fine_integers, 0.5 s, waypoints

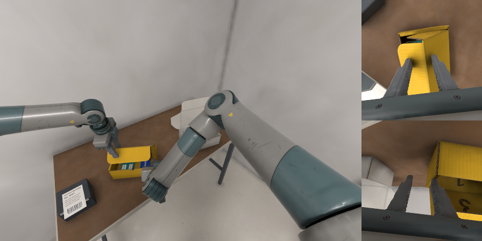R 593 67 93, 82 3 -57, -3 100 0, 40. L 606 265 177, 18 0 -98, 98 3 18, 44. Base. Camera 141 -5 702, 79 -6 -61, -8 -100 0
59332,6738,9283,-308,21741,230,4012,60555,26495,17723,20940,21615,1930,4370,0,0,0

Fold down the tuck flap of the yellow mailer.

59321,6721,8926,-352,21822,164,4022,61241,26558,14766,20267,20901,3273,4356,10,-1,2
